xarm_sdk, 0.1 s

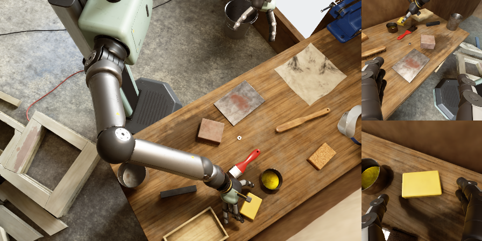R 680 -538 58, 64 -17 -75, -26 -97 -1, 121, tips 0 -70 145, 23 69 147, 0 69 147, -23 103 129. L 569 80 271, -7 -81 -58, -100 6 4, 126, tips 0 76 145, 23 -74 147, 0 -74 147, -23 -74 147. Camera 461 -633 1106, -9 32 -94, 97 24 -1
right.set_servo_cartesian([679.7, -538.5, 57.7, -179.3, -41.4, -15.6])
right.set_gripper_position(818)
right.move_thumb(0.0, -70.1, 145.4)
right.move_index(23.0, 69.0, 146.9)
right.move_middle(0.0, 69.0, 146.9)
right.move_ring(-23.0, 102.5, 129.2)
left.set_servo_cartesian([569.1, 79.5, 270.9, 175.9, -54.3, -89.8])
left.set_gripper_position(850)
left.move_thumb(0.0, 75.7, 144.9)
left.move_index(23.0, -74.1, 146.5)
left.move_middle(0.0, -74.1, 146.5)
left.move_ring(-23.0, -74.1, 146.5)

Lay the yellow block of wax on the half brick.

right.set_servo_cartesian([691.5, -540.6, 48.3, -179.3, -41.3, -15.6])
right.set_gripper_position(753)
right.move_thumb(0.0, -64.7, 144.6)
right.move_index(23.0, 64.8, 146.1)
right.move_middle(0.0, 64.8, 146.1)
right.move_ring(-23.0, 102.3, 129.4)
left.set_servo_cartesian([569.4, 79.3, 270.6, 175.9, -54.3, -89.9])
